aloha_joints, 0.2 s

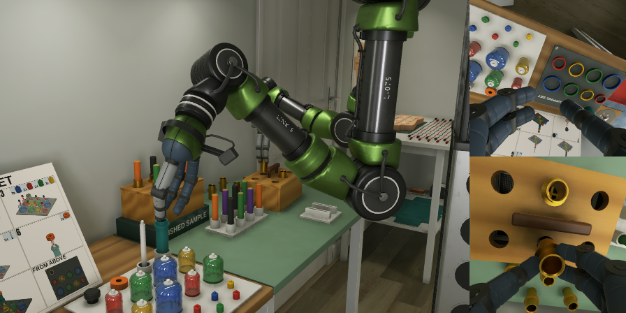R joints 21 11 98 -28 -90 -126, 502 -425 145, -2 12 -99, -17 98 12, 13, tips 0 -14 143, 12 17 146, -12 15 145. L joints 32 -7 140 -32 -98 -125, 362 450 285, 27 8 -96, -10 99 5, 25, tips 0 21 145, 12 -21 146, -12 -20 146. Torso joints 721. Base. Camera -18 1077 554, 37 -89 -25, -92 -39 0
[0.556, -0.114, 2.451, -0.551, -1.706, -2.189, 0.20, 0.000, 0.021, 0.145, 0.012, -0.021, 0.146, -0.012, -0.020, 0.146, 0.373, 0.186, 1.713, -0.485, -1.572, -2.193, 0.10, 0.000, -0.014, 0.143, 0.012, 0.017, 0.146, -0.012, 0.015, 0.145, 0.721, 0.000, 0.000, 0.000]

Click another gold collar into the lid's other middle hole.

[0.555, -0.114, 2.451, -0.551, -1.706, -2.189, 0.19, 0.000, 0.022, 0.145, 0.012, -0.021, 0.146, -0.012, -0.020, 0.146, 0.372, 0.183, 1.708, -0.487, -1.563, -2.188, 0.00, 0.000, 0.017, 0.125, 0.012, -0.016, 0.128, -0.012, -0.012, 0.131, 0.721, 0.000, 0.000, 0.000]
